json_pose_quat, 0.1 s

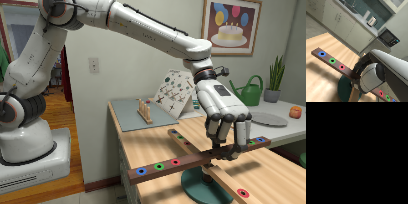R 599 -396 117, -2 -1 -100, -8 -100 1, 23, tips 21 43 176, 33 88 178, 8 88 177, -14 61 79, -31 60 72. Base. Camera 247 -666 367, 42 86 -28, 90 -43 1
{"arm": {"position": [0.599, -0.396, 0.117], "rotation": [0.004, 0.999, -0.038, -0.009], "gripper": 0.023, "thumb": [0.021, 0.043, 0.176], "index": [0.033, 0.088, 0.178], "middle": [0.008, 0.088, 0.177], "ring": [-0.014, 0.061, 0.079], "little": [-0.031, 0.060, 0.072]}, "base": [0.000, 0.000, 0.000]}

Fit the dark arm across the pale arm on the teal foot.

{"arm": {"position": [0.599, -0.395, 0.108], "rotation": [0.005, 0.999, -0.037, -0.008], "gripper": 0.009, "thumb": [0.024, 0.079, 0.162], "index": [0.030, 0.068, 0.171], "middle": [0.008, 0.070, 0.169], "ring": [-0.015, 0.061, 0.079]}}
